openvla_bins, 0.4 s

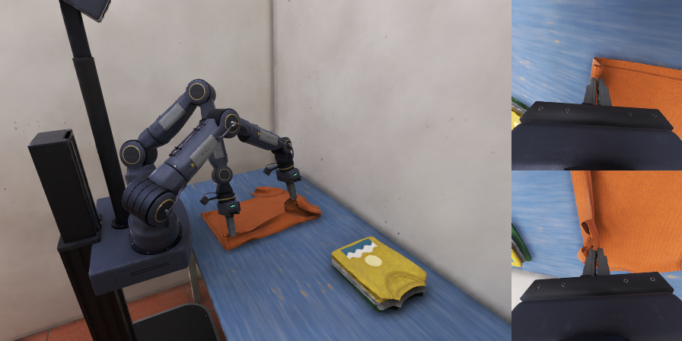R 158 110 1257, 25 94 25, -46 -11 88, 2. L -88 237 1128, 17 98 2, -43 6 90, 3. Base. Camera 731, -4 -91 -42

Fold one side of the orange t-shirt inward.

114 134 158 121 130 119 1 123 129 140 111 133 123 0 128 128 128
